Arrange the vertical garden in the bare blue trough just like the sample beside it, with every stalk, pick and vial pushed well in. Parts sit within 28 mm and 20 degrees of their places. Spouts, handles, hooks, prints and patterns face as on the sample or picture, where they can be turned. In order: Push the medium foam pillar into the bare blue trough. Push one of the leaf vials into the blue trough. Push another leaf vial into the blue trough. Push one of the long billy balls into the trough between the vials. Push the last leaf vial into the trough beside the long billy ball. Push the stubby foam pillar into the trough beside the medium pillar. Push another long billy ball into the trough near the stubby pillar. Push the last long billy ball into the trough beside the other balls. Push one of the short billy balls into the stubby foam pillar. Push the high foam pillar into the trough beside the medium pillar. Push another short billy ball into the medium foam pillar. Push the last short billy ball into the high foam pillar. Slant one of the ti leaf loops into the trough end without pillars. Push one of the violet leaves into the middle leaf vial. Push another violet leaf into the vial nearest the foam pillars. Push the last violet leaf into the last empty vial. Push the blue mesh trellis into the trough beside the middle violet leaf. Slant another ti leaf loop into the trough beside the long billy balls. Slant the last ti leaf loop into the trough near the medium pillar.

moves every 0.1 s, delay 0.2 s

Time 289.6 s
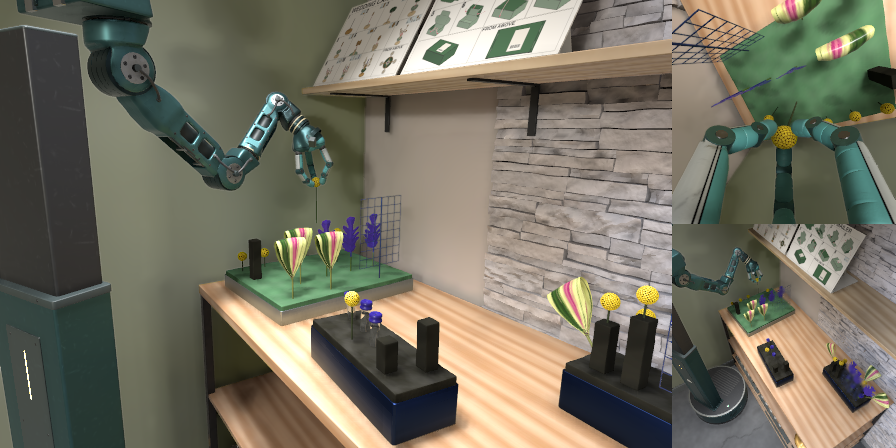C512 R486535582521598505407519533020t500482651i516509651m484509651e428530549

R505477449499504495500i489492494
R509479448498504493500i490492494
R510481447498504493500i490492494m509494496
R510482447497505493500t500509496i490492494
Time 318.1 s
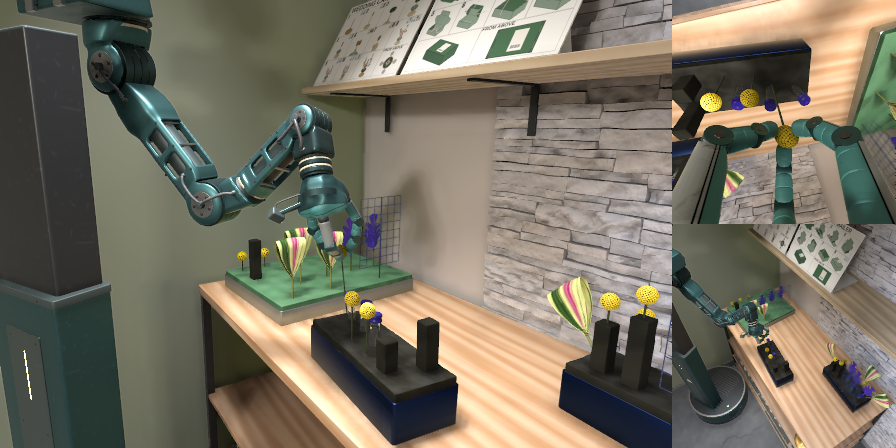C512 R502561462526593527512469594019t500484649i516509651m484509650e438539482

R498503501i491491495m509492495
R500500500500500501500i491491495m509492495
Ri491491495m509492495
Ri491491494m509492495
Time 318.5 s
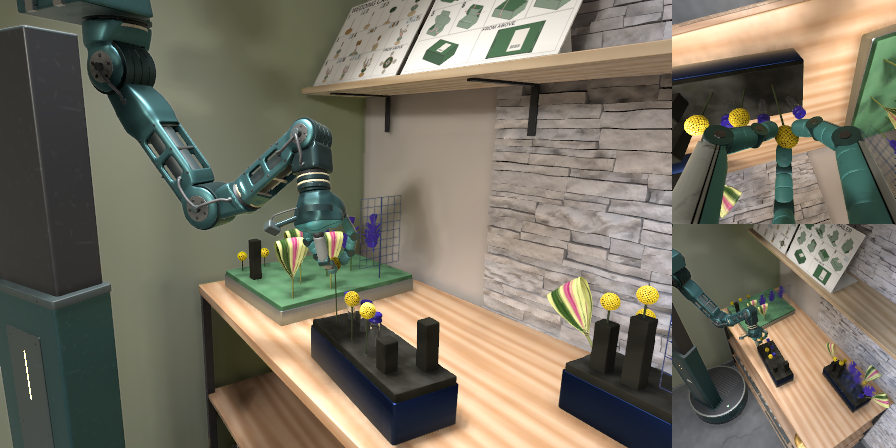C512 R500564463524593529513468594019t500484649i516509651m484509650e437540483

R500500500t500505498i489490493m510491494
R500504500i488489492m511490493
R500509500t500506497i488489492m512490493
R500513500i489489492m512490493
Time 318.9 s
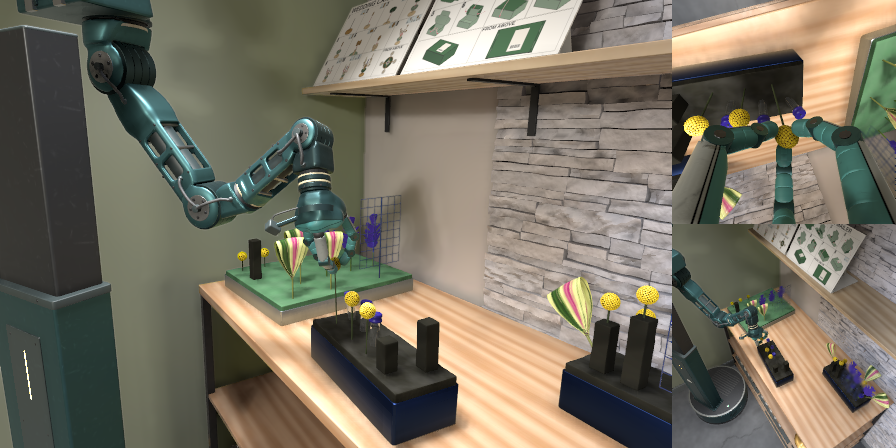C512 R501564463523593529513468594019t500484649i516509651m484509650e437540483

R500514500i489489493m512490493
R500514500i489489493m511490493
R500515500i489489493m511490493
R501515500i489489493m511490493
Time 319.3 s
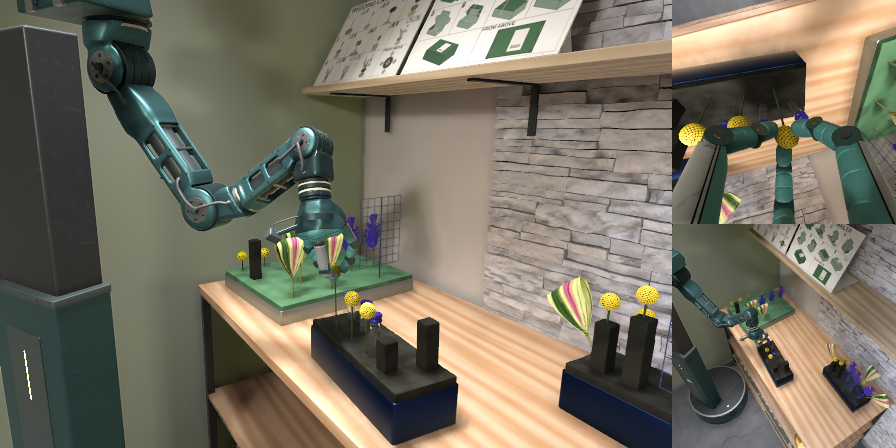C512 R501569463523593529513468594018t500484649i516509650m484509650e435541483

R501515500i489489493m511490493
R501514500i489489493m511490493
R500513501i489489493m511490493
R501508500i489489493m511490493
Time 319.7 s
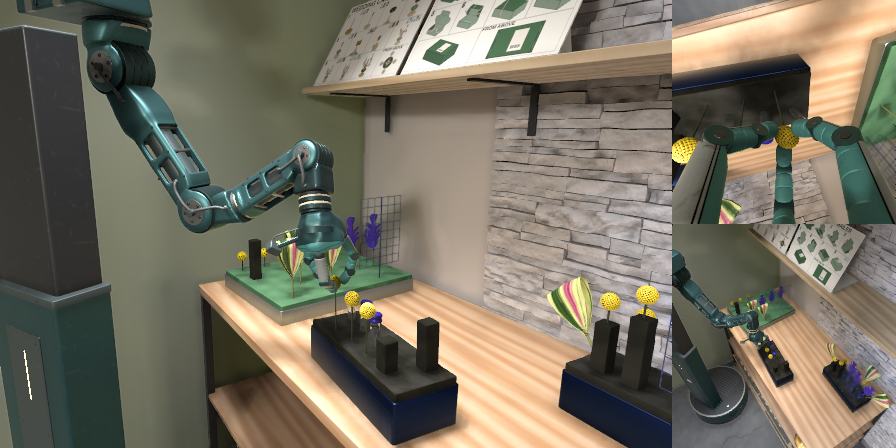C512 R501575463523593529513468594018t500484649i516509650m484509650e433542484

Ri489489493m511490493
R501501500i489489493m511490493
Ri489489493m511490493
Rt500504498i492492495m508492495
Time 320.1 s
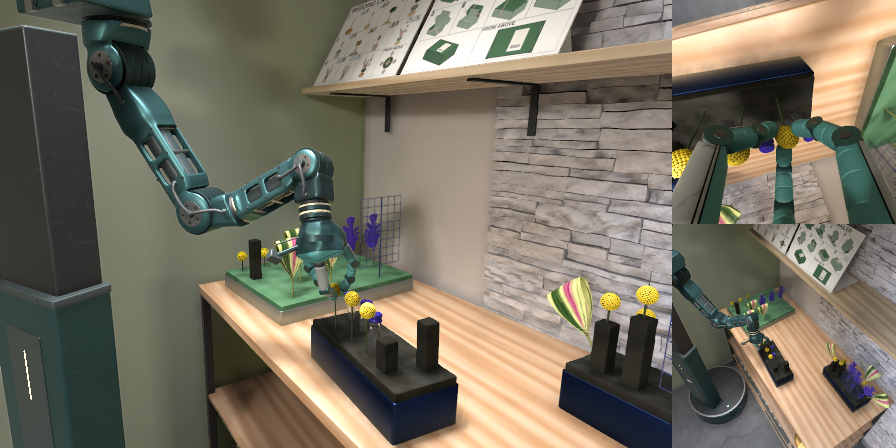C512 R501578463523593529513468594018t500484649i516509650m484509650e433543484

R500499500t500501500i497497499m503497499
Rt500499500i501500500m499500500
R501498500t500499500
R501496500t500498500i501501500m499501500
R500490500t500498500i501501500m498501500
R499483501t500494500i505503499m495503500
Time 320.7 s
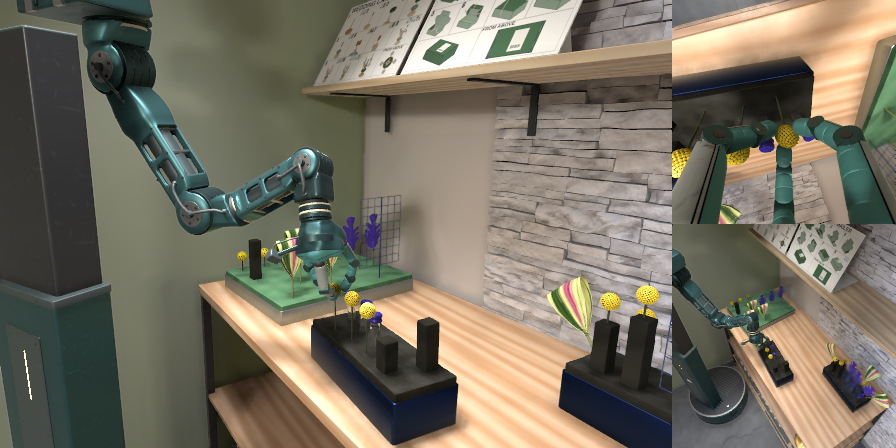C512 R501577463523593529513468594022t500483650i518510651m482510651e433543484

R499477502t500492502i507504501m494504501
R499473505499499499500t500492502m494503501
R503472513497495496500t500494502
R506472522494491492500t500496501m497502501
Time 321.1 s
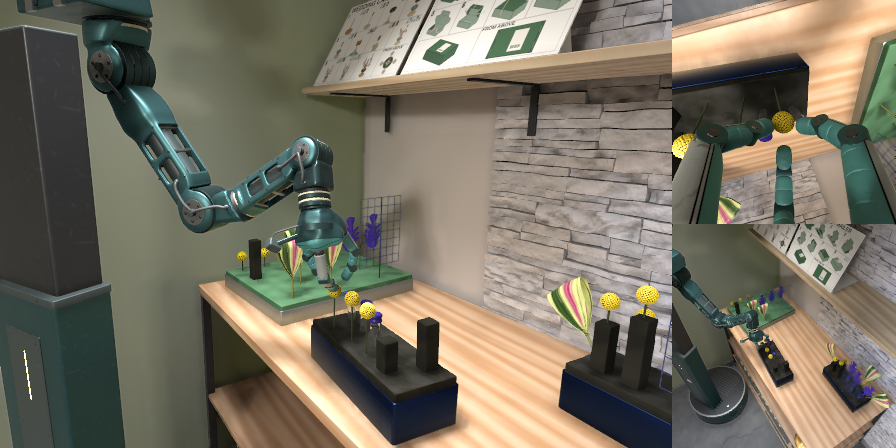C512 R501570463523593529513468594035t500475651i523513651m478513651e435541484

R507473532493487491500
R506474539493485491500
R504475545493484491500
R502477547494483492500
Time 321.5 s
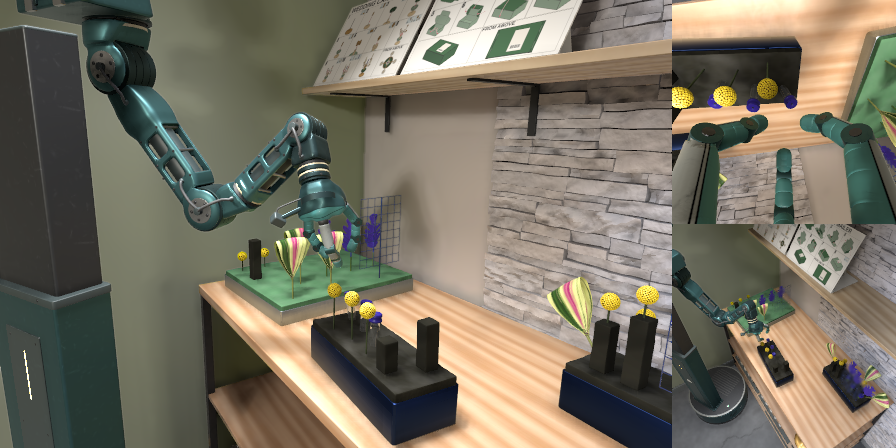C512 R503558474530592524496476597042t500470652i525515652m474515652e436542490

R499480550494483493500
R497483553495482494500
R495487555496482496500
R493491555497482497500
